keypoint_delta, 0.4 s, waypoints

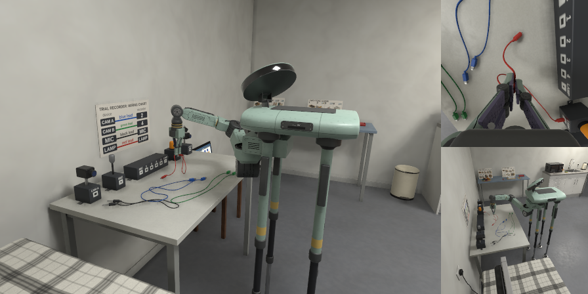R -254 449 1592, -2 100 2, -79 -3 61, 3. Base. Camera 598, 0 25 97, 100 -2 0

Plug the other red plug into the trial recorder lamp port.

R562577565501499497510501495 B500500500
